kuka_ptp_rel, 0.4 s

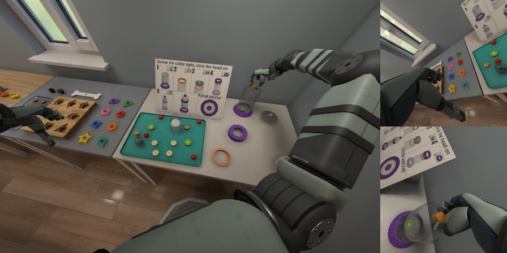R joints 144 44 -18 67 -13 -39 -45, 544 -546 189, 0 1 -100, 99 13 0, 24, tips 12 21 104, 20 56 105, 5 57 105, -9 35 50. L joints 162 54 47 117 69 -11 -32, 462 278 300, 0 -1 -100, -100 0 0, 81, tips 13 10 103, 18 -89 104, 3 -89 105, -11 -90 102. Torso joints 668. Base. Head -20 54. Camera 122 -26 611, 55 -20 -81, -34 -94 0

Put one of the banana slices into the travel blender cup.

R: PTP_REL {A1 7.54, A2 -3.61, A3 -3.68, A4 10.40, A5 -1.12, A6 1.47, A7 -2.67}
R: GRIP(41.8)
R: SET_thumb({thumb_x 0.2, thumb_y -7.9, thumb_z 0.5})
R: SET_index({index_x 0.1, index_y 10.8, index_z 0.1})
R: SET_middle({middle_x 0.0, middle_y 10.0, middle_z 0.2})
R: SET_ring({ring_x 0.0, ring_y -1.0, ring_z 4.1})
L: PTP_REL {A1 0.09, A2 0.13, A3 -0.02, A4 0.07, A5 0.05, A6 0.00, A7 -0.05}
